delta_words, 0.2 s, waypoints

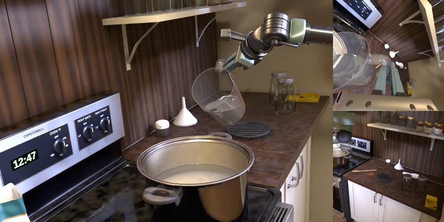R 152 203 1047, -38 48 79, 36 -72 60, 10. Camera 564, -3 29 96, 100 9 0

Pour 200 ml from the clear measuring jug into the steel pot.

R up 3 near 19 tipaway 6 cw 1 tipright 4 close 9
